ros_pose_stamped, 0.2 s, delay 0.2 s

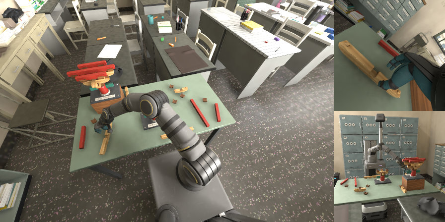R 446 418 63, 0 0 -100, 25 97 0, 44, tips 13 11 104, 18 68 105, 3 68 105. Base. Head -17 55. Camera 9 138 766, 55 -17 -82, -30 -96 0
pose: {position: {x: 0.4462, y: 0.4181, z: 0.0633}, orientation: {x: -0.128, y: -0.992, z: -0.001, w: 0.001}}
gripper: {position: 0.0445}
thumb: {thumb_x: 0.0130, thumb_y: 0.0108, thumb_z: 0.1044}
index: {index_x: 0.0178, index_y: 0.0676, index_z: 0.1049}
middle: {middle_x: 0.0033, middle_y: 0.0680, middle_z: 0.1051}
base: {forward: 0.0000, left: 0.0000, turn_left: 0.000}
head: {pan: -0.300, tilt: 0.958}

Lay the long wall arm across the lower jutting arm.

pose: {position: {x: 0.4466, y: 0.4178, z: 0.0338}, orientation: {x: -0.132, y: -0.991, z: 0.001, w: -0.004}}
gripper: {position: 0.0327}
thumb: {thumb_x: 0.0131, thumb_y: 0.0147, thumb_z: 0.1044}
index: {index_x: 0.0178, index_y: 0.0637, index_z: 0.1049}
middle: {middle_x: 0.0033, middle_y: 0.0626, middle_z: 0.1051}
base: {forward: 0.0000, left: 0.0001, turn_left: 0.000}
